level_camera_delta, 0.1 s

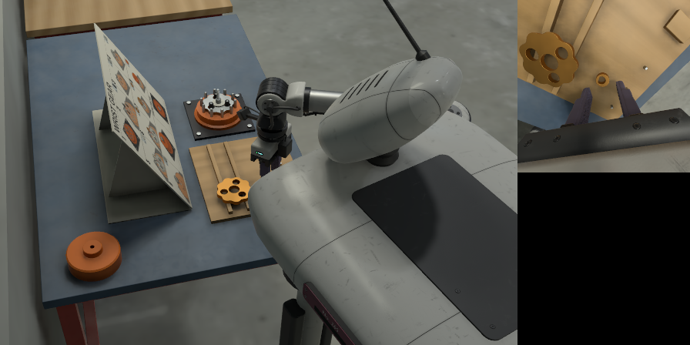R 47 1156 1237, 1 100 0, 48 -1 88, 41. Base. Camera 1208, 1 68 73, 100 -2 0

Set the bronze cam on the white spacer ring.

R498517501500501500500
